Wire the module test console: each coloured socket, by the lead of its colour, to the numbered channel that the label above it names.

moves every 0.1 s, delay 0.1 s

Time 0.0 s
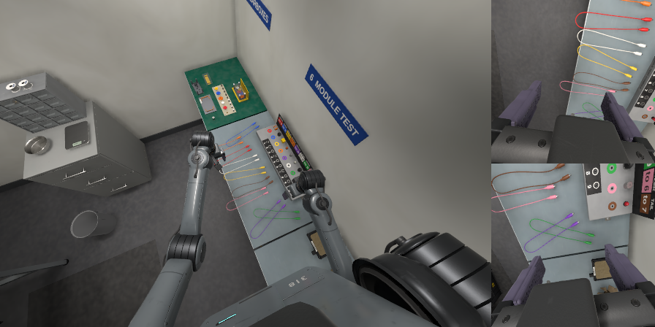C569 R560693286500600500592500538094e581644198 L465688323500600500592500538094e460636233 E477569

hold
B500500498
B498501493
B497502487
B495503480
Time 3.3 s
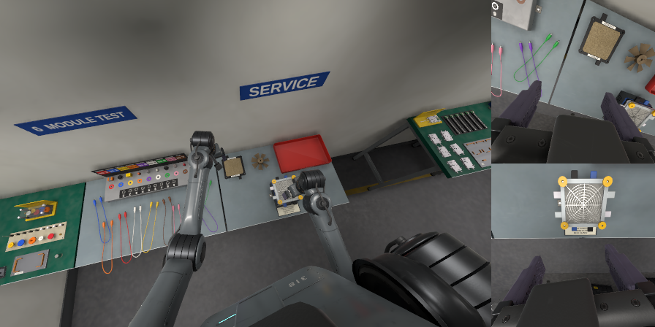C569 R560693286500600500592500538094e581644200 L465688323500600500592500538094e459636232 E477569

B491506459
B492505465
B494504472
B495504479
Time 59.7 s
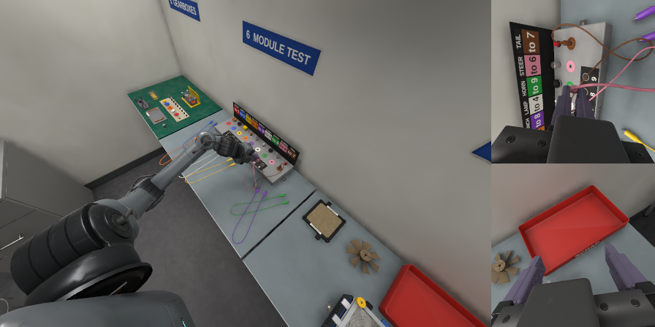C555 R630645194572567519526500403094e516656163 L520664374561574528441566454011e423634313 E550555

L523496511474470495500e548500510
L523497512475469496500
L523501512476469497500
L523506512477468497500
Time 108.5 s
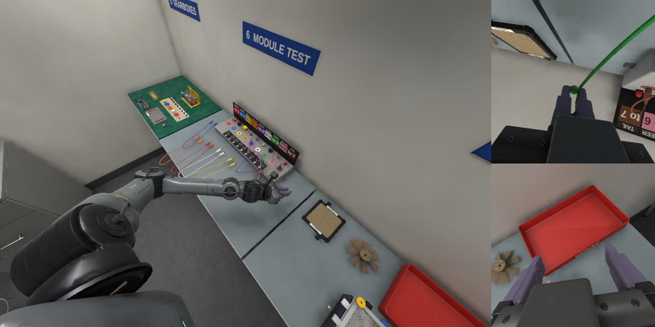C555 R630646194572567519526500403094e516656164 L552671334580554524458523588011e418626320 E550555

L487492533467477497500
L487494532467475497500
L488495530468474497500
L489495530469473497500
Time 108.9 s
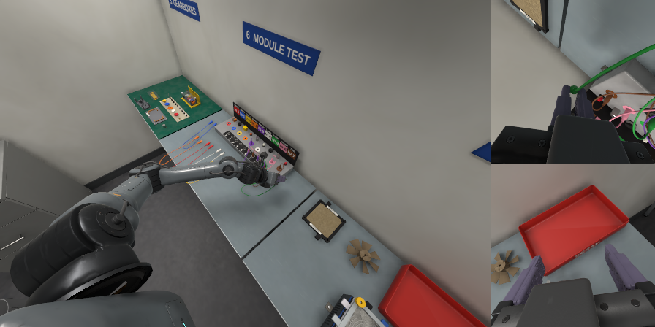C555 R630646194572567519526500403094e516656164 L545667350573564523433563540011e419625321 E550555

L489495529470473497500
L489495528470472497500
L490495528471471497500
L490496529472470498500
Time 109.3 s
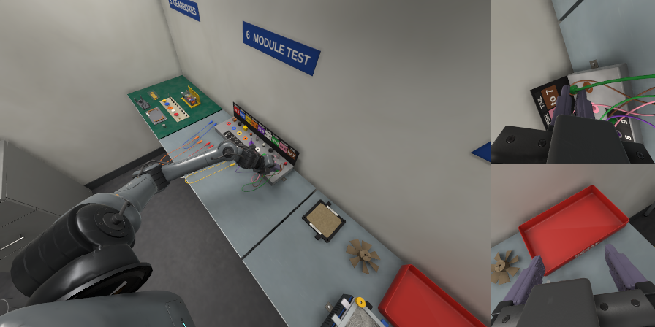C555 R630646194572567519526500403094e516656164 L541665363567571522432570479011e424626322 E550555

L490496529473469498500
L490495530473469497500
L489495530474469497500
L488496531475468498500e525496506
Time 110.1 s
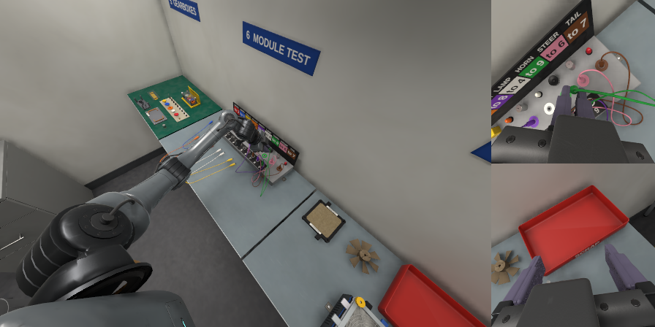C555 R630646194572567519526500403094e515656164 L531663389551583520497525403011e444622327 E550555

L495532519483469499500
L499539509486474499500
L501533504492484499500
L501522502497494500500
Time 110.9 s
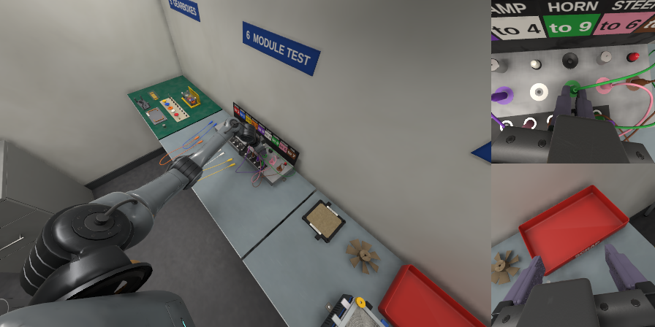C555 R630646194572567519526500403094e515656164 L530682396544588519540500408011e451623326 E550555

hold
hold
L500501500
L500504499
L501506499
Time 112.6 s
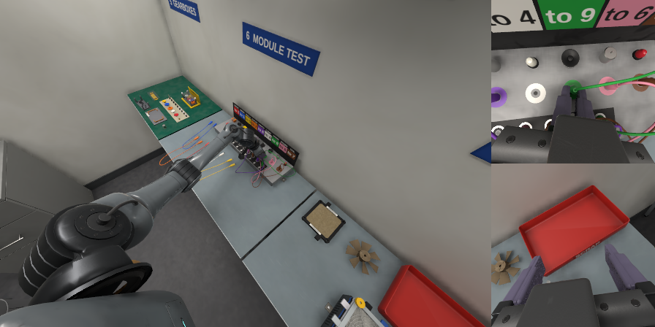C555 R630646194572567519526500403094e515656164 L530687396546587520540500408011e449626324 E550555

L499501498500500500500
L498501498499500502500
hold
hold
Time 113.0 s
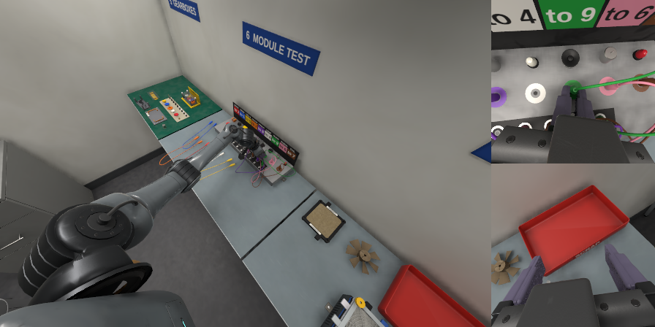C555 R630646194572567519526500403094e515656164 L530687396545587520541500409011e449625324 E550555

hold
hold
L499500499499500502500
L500499500
hold
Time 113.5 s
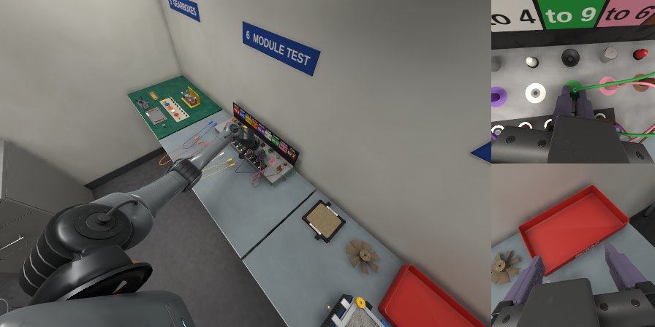C555 R630646194572567519526500403094e515656164 L530687396544588520540500409011e450624325 E550555

hold
L500499500500500500514
hold
hold
hold
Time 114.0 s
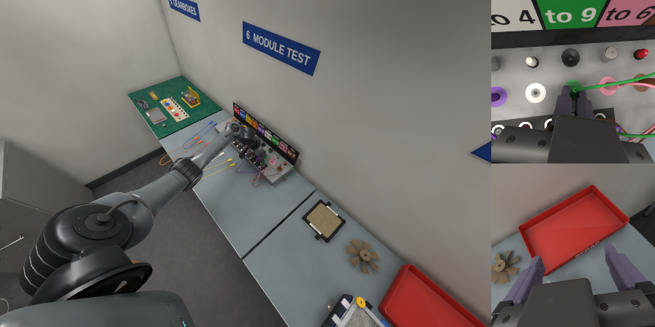C555 R630646194572567519526500403094e515656164 L530687396544588520540500409024e451624325 E550555

hold
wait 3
L498497499
L496494498
L493487497
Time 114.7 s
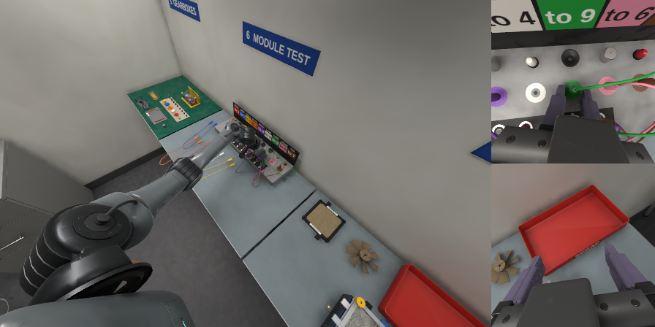C555 R630646194572567519526500403094e515656164 L530686396544588520540500409025e449624325 E550555

L490480495501502500500
L484472490505510500500
L478468485511518501500
L475473478516526502500
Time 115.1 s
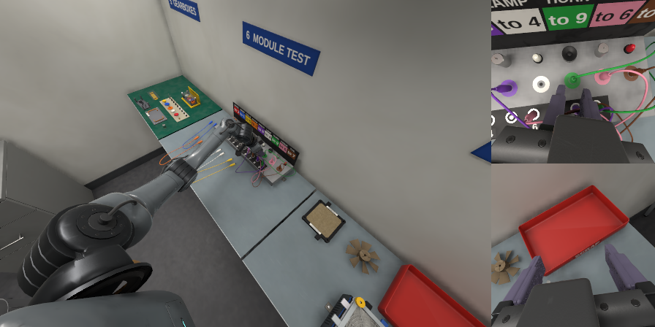C555 R630646194572567519526500403094e515656164 L523674392546586521527509404025e439626324 E550555

L475482473519531503500
L477491471522532503500
L479497472523532503500e450502483
L480500473523532504500e453499482
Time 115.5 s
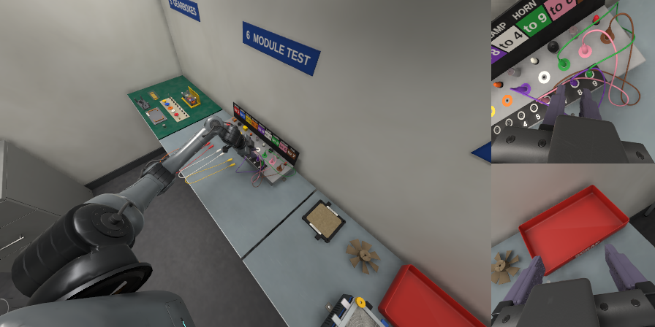C555 R630646194572567519526500403094e515656164 L512669380553581525481540410025e417627319 E550555

L480501474524531505500
L480502475526530505500
L481503476526530505500
L481504476527530505500
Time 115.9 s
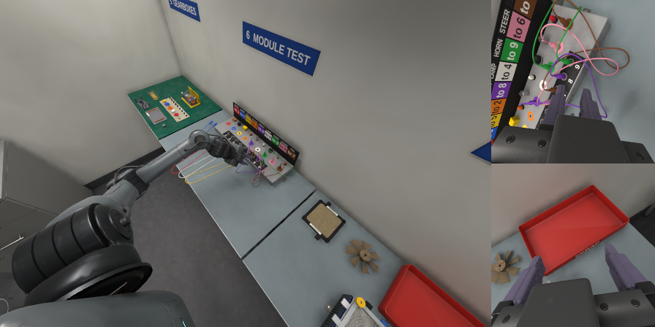C555 R630646194572567519526500403094e516656164 L503669369560575529443565449025e397623311 E550555

L482503477528529505500
L481504476528528506500e467488474
L481504477529527507500
L481504477530526507500
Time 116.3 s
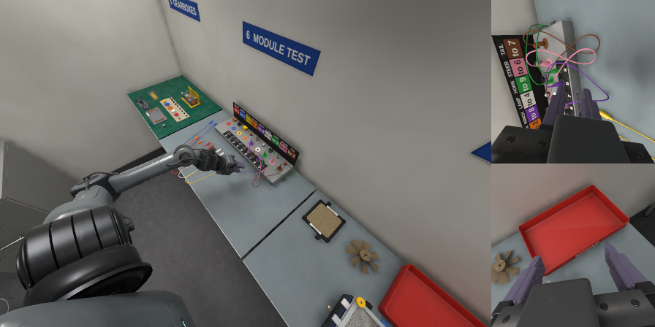C555 R630646194572567519526500403094e515655164 L496671360566568532428569500025e382617301 E550555

L480504476530525507500
L479504475531524507500
L479505475532524508500
L478506473532523509500
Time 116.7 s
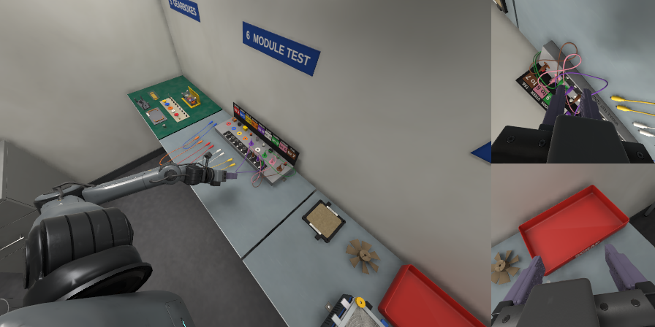C555 R630646194572567519526500403094e515656164 L487672349572560536432548555025e371610289 E550555

L477508473531521508500e484494461
L477515474529519507500e490503456
L480522477525515507500e494503467
L487522485515509504500e498503483
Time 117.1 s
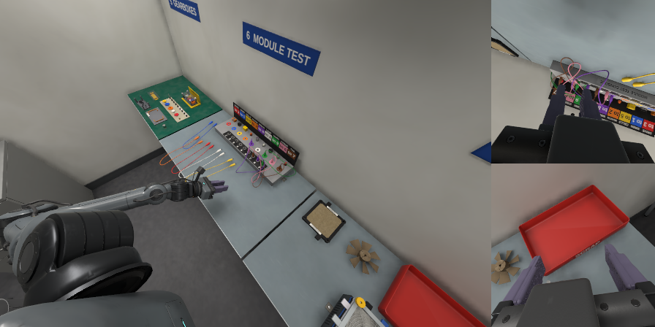C555 R630646194572567519526500403094e515656164 L477678338576552539450509586025e366609273 E550555

L494517494
L498510499501501501500
hold
L500500499500500500500
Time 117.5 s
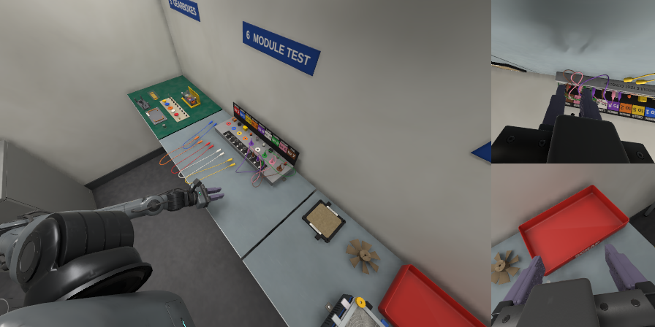C555 R630646194572567519526500403094e515656164 L474683335577550539455499589025e366610271 E550555

hold
L500500500
B505507500
B512518500
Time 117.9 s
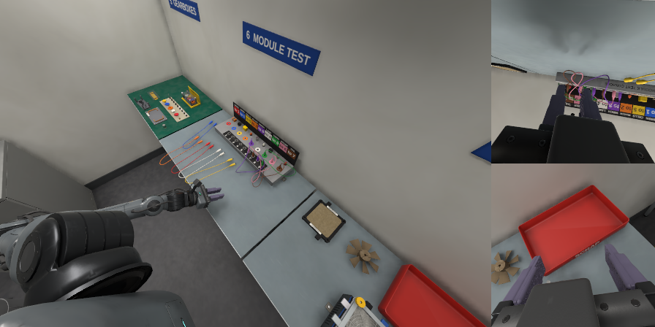C555 R630646194572567519526499403094e515655165 L474684334577550539455500589025e366610271 E550555

B521530500
B527539500
B532545500
B533547500
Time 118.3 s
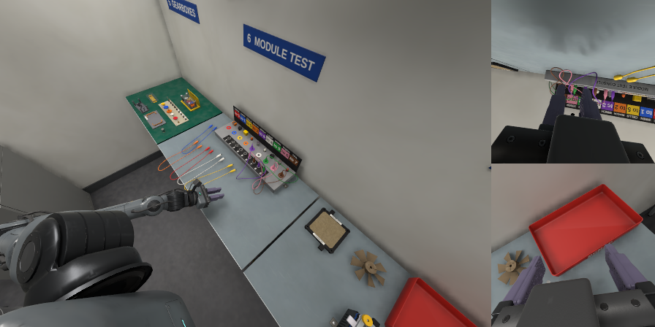C555 R630646194572567519526500403094e515656164 L474683335577550539455499589025e366610271 E550555

B532546500
B528540500
B522532500
B515521500
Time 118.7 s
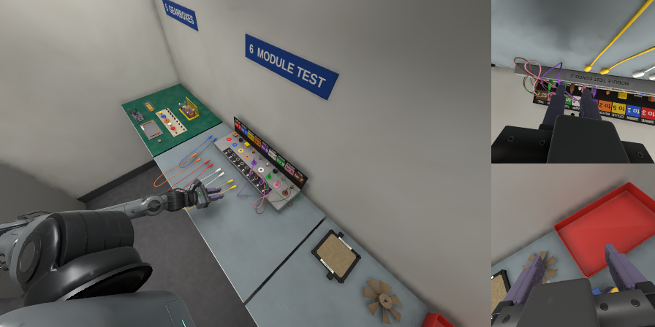C555 R630646194572567519526500403094e516656163 L474683335577550539455499589025e366610271 E550555

B506509500
hold
hold
hold
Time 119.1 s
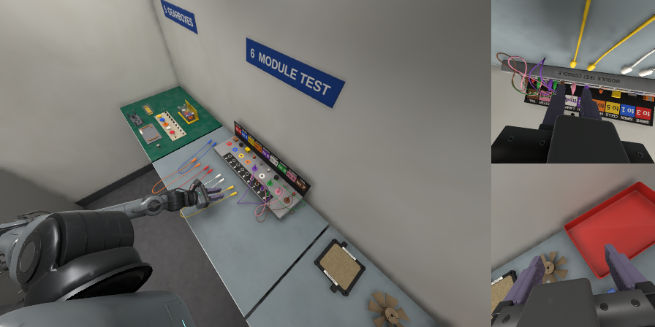C555 R630646194572567519526499403094e516655164 L474684335577550539455500589025e366610271 E550555

hold
hold
hold
hold
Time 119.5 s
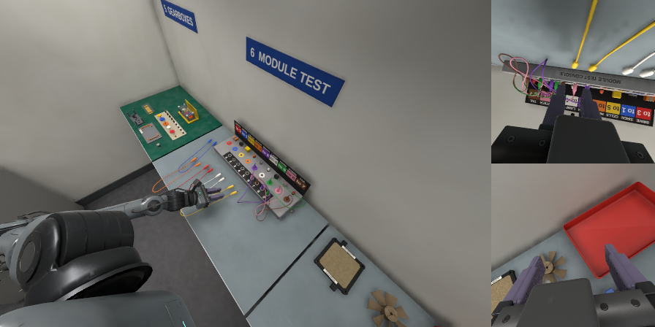C555 R630646194572567519526500403094e515656164 L474683335577550539455499589025e366610271 E550555

hold
L505503503
L510508505
L519514510
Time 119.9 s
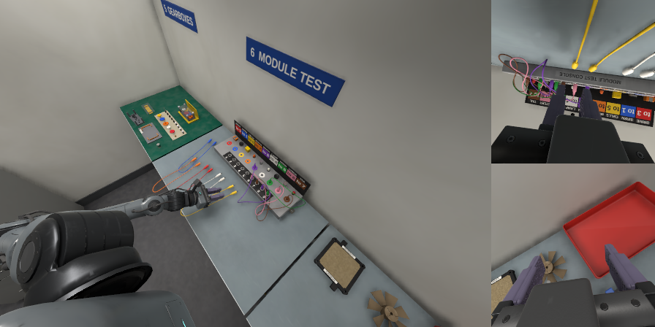C555 R629646194572567519526500403094e516656164 L476685336577550539455499589025e368613272 E550555

L524519513
L524519513
L519517510
L512514506
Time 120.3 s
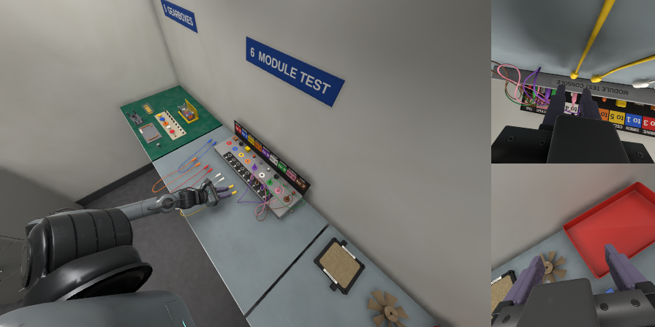C555 R630646194572567519526500403094e515656164 L485692341577550539455499589025e376623278 E550555

L507511503
L504508502
L502504502
L501502501
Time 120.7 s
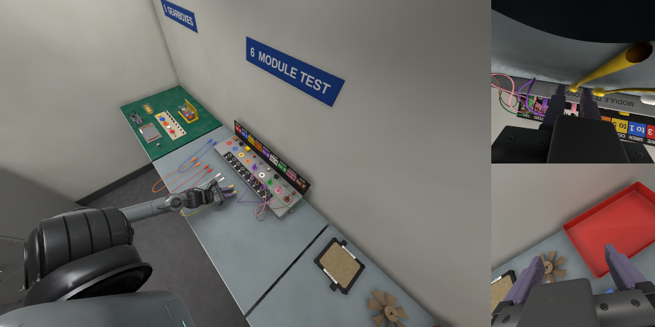C555 R630646194572567519526500403094e515656164 L489697342577550539455499589025e379626279 E550555

hold
hold
hold
L500500500500500500475
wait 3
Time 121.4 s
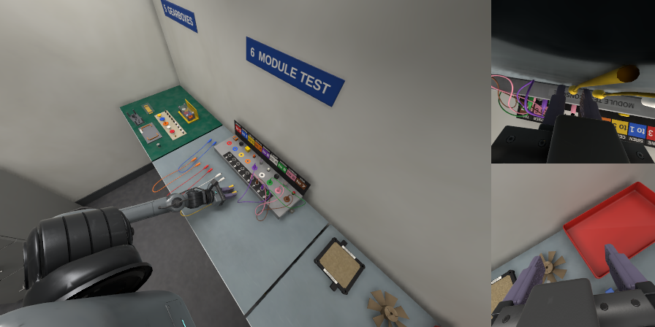C555 R630646194572567519526500403094e515656164 L489697342577550539455499589019e379626279 E550555

hold
hold
hold
hold
L500492500
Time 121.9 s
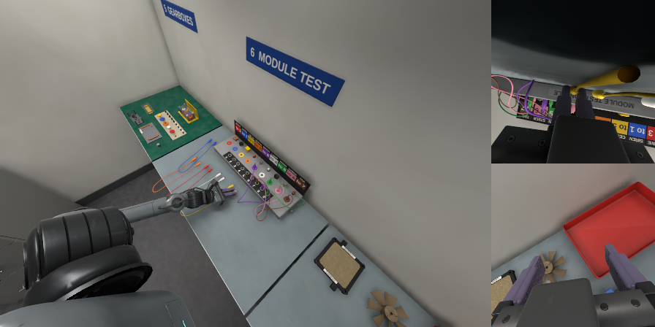C555 R630646194572567519526500403094e515656164 L489697342577550539455499589011e379626279 E550555

L500481500
L500466500
L500455501497499499500e486481503
L502458504485491496500e491486503
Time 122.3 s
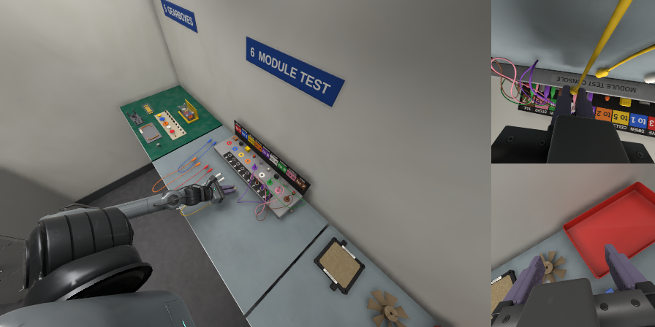C555 R630646194572567519526500403094e515656164 L489683343577550539455501589011e374620280 E550555

L505467506473483492500
L507476508468479491500
L507482510467478491500
L508485512467476491500
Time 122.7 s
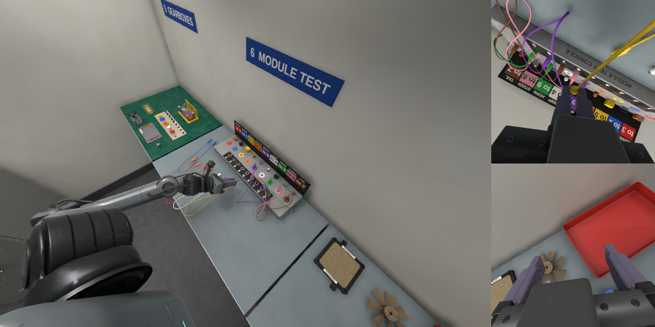C555 R630646194572567519526500403094e515656164 L491672346573558536435543562011e375619284 E550555

L508487513467475491500
L509490513468475492500
L508492514469474492500
L509493514469472493500
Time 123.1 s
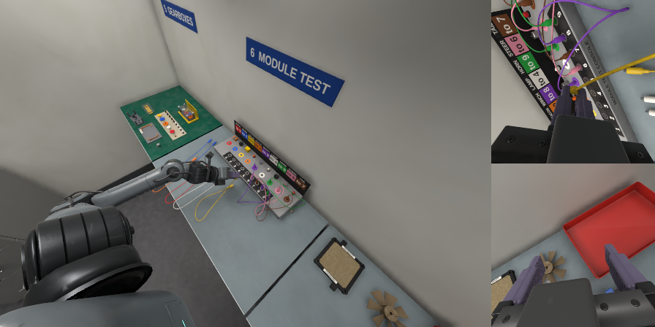C555 R630646194572567519526500403094e515656164 L495667352566567532429570499011e381622293 E550555

L509495514469472493500
L509496515470471493500
L508497515471470494500
L508499514472470495500
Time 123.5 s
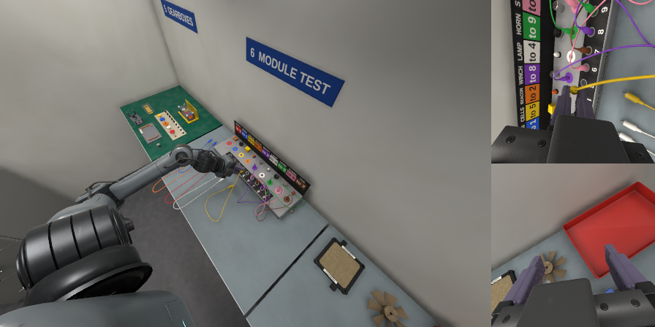C555 R630646194572567519526500403094e515656164 L499665358560574529445565447011e391625303 E550555

L509502514472469495500
L509507513473468495500
L507510512474467495500
L506514509475467496500
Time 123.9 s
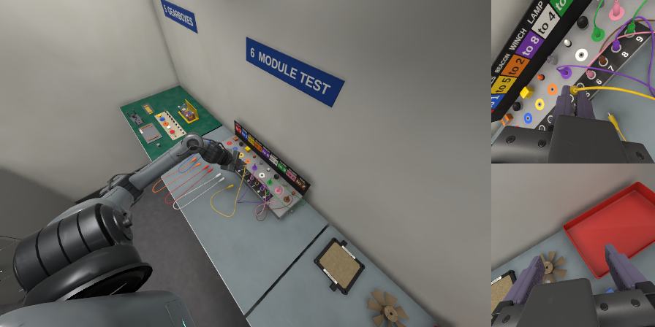C555 R630646194572567519526500403094e515656164 L502668364553581524486537408011e403628310 E550555

L505517507476467497500e519503511
L504521505477466497500e516503508
L502523504480468497500e511500507
L501523501487480498500e505500503
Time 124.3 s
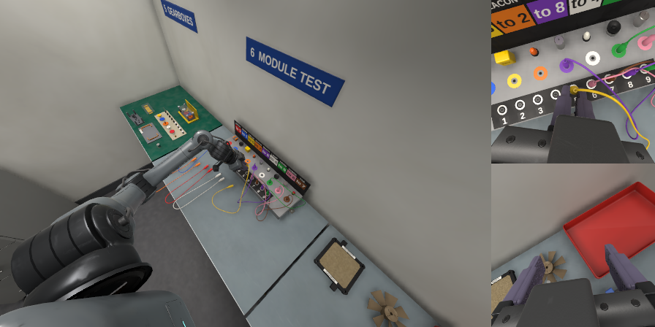C555 R630646194572567519526500403094e515656164 L504678366545587520538502407011e411629314 E550555

L500519501
L500513500499499500500
L501507500
L501503500
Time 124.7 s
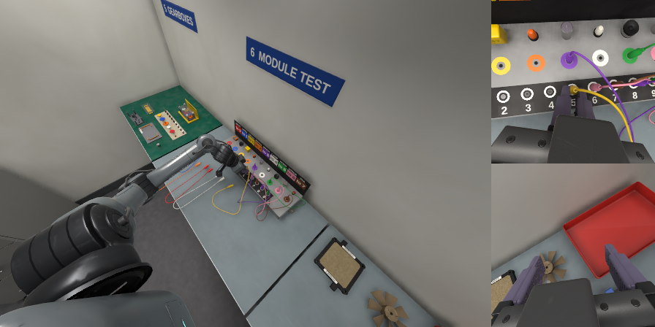C555 R630646194572567519526500403094e516656164 L504683366545587519540499408011e411630313 E550555

hold
hold
L499500500
L499502500
L499504500
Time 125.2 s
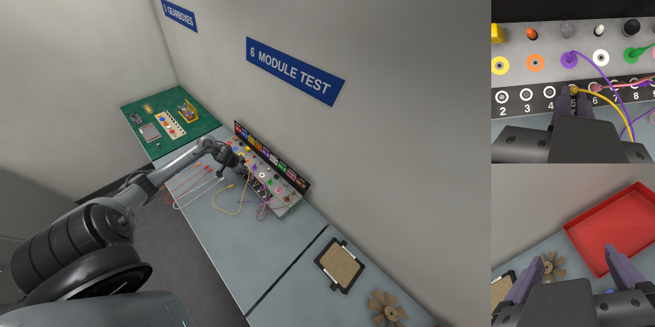C555 R630646194572567519526500403094e516656164 L504683366545587519540500408011e411630313 E550555

L500506500
L500506500
L499505499
L498505499
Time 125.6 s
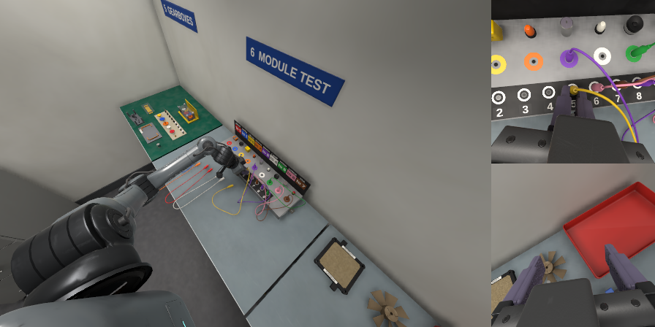C555 R630646194572567519526500403094e515656164 L504685366545587519540500408011e411631312 E550555

L498507498
L497508498
L497509497
L497511497
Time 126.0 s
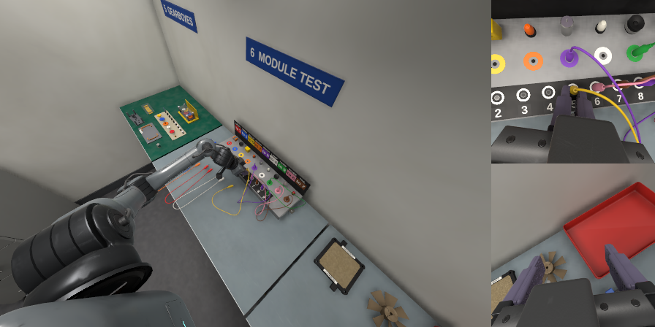C555 R630646194572567519526500403094e515656164 L504686366547586520540500408011e410631311 E550555

L496513496
L496514496
L495515495
L495515495
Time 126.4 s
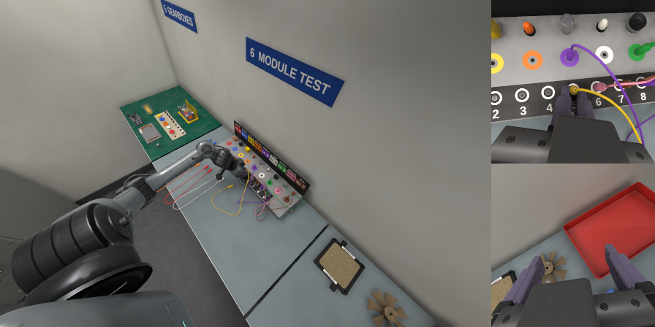C555 R630646194572567519526500403094e515656164 L504688366547586520540500408011e409632310 E550555

L499501498500500500500
L498501498499499502500
hold
hold
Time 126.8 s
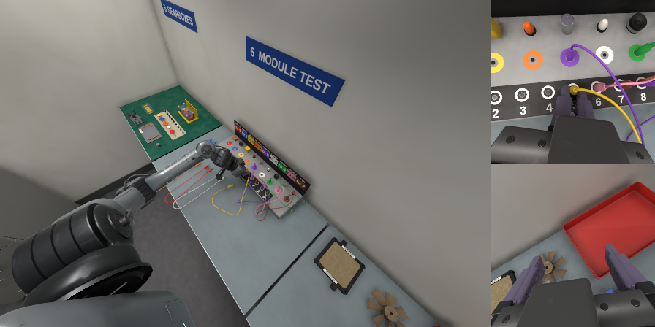C555 R630646194572567519526500403094e515656164 L504687366547586521540500409011e410632310 E550555

hold
hold
L499500499499500502500
L499499500
L500499500
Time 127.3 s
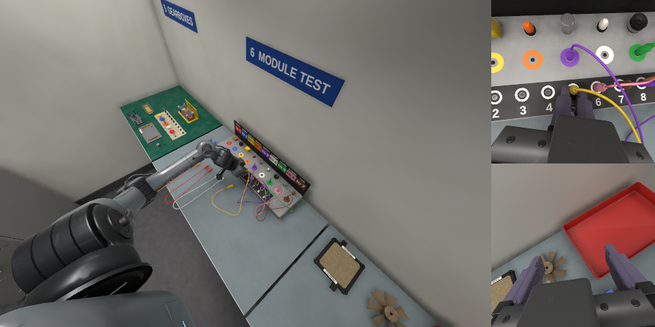C555 R630646194572567519526500403094e516656164 L504687366545587520540500409011e411631311 E550555

hold
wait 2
L499499500500500500514
hold
hold
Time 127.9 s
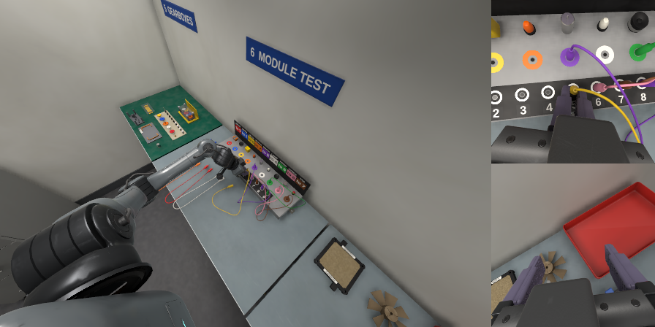C555 R630646194572567519526500403094e516656164 L504687366545587520540500409011e411631311 E550555

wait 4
L500500500
hold
hold
L499497499
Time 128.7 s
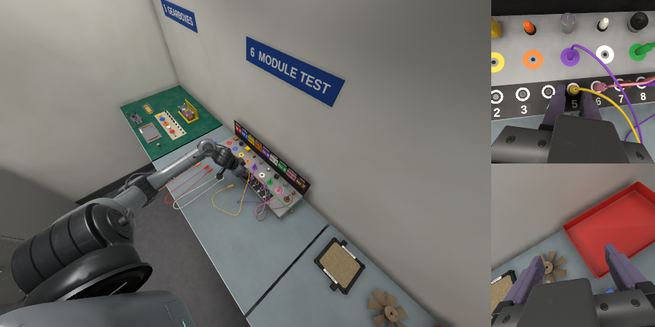C555 R630646194572567519526500403094e516656164 L504687366545587520540500409025e411631311 E550555

L497494499
L494488498
L491482495501502500500
L486478493505509501500
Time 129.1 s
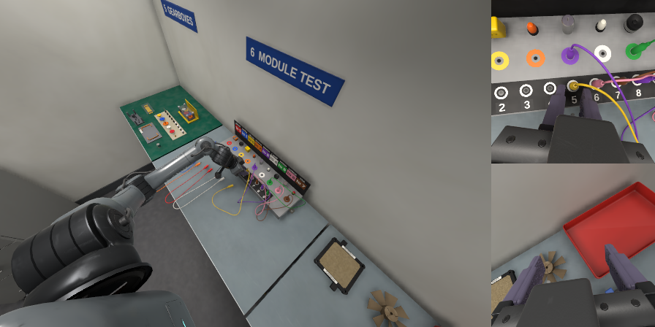C555 R630646194572567519526500403094e515656164 L502682365545587520540501408025e408629312 E550555

L483478491511518502500
L483482490517526502500
L485487489520531503500
L487491489522532503500
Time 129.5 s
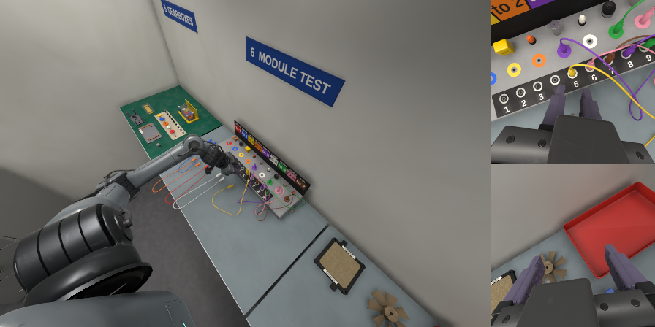C555 R630646194572567519526500403094e516656164 L494673360551583523498528404025e395622310 E550555

L488494491523531503500
L487497491524531504500e474491480
L487497490525531504500
L487499490526530505500
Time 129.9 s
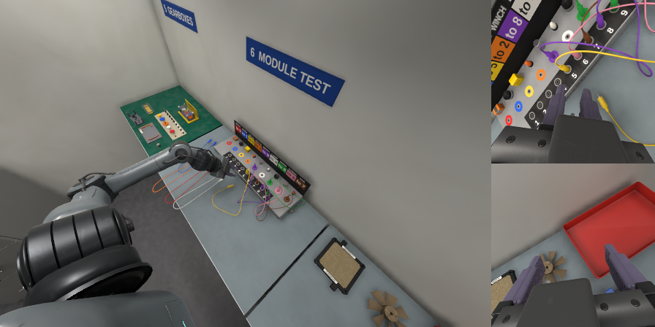C555 R630646194572567519526500403094e515656164 L488672356558577527456558431025e383617302 E550555

L487500491527529505500
L488501491527528505500
L488502491528528506500
L488502491529527507500
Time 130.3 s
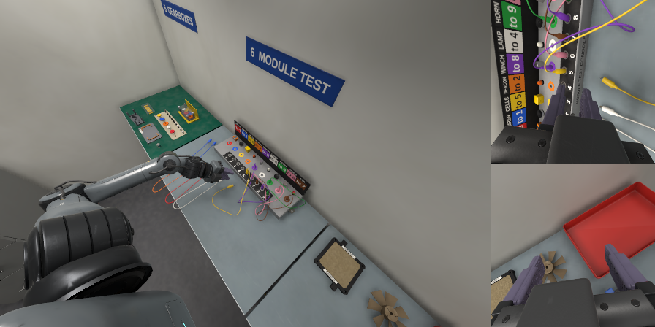C555 R630646194572567519526500403094e515656164 L483672352565570531431571484025e375613293 E550555

L487502492529526507500
L487504492529526507500
L487505492530525507500e490498476
L487507492531525508500e495510467
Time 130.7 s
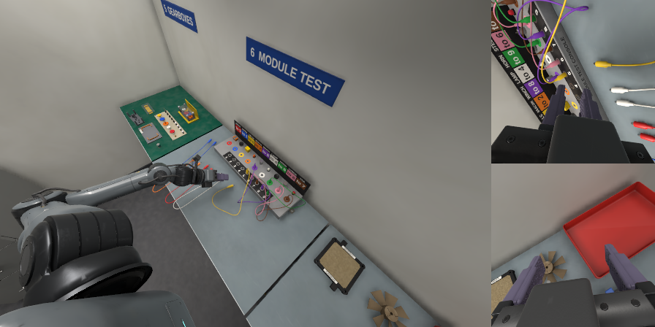C555 R630646194572567519526500403094e515656164 L478673349570563534428561535025e369609284 E550555

L488508491532524508500e498513466
L489511491532523508500e497504476
L489514493531521508500e496498486
L490517496530519508500
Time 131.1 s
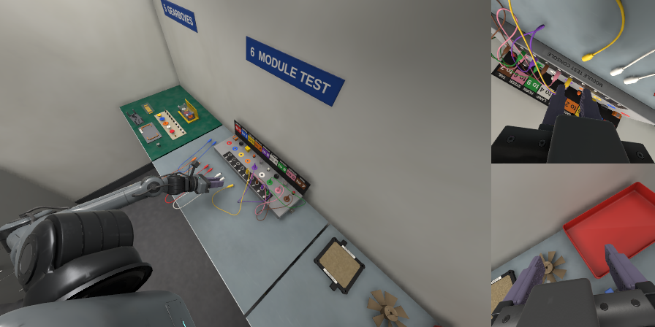C555 R630646194572567519526500403094e516655164 L472679345576553538446520582025e367612273 E550555

L493520495526516507500
L496519496516510505500
L497516498
L498509500
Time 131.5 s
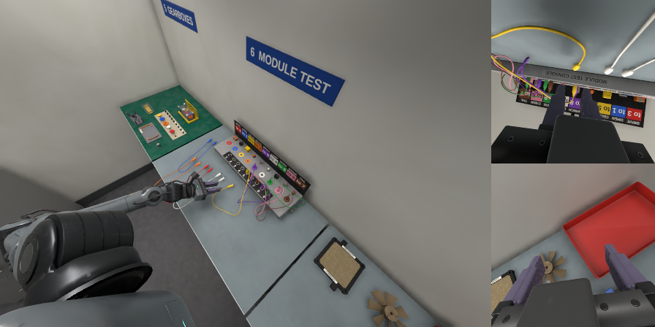C555 R630646194572567519526500403094e516656164 L470686344577550539456499590025e368613273 E550555

L500503499500500500500
hold
L500500500
L500500501
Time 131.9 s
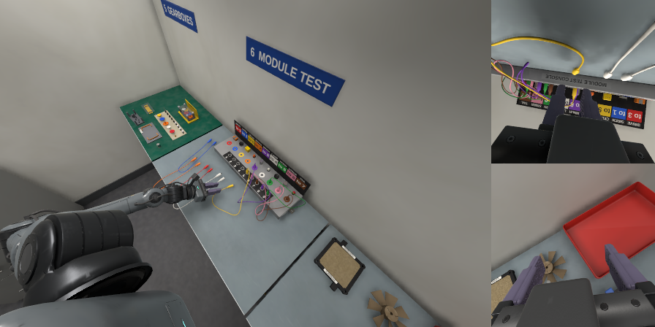C555 R630646194572567519526500403094e516656164 L470687344578550539456499590025e368613272 E550555

L504502503
L510505506500502500500
L519509511500504500500
L524513515499505500500
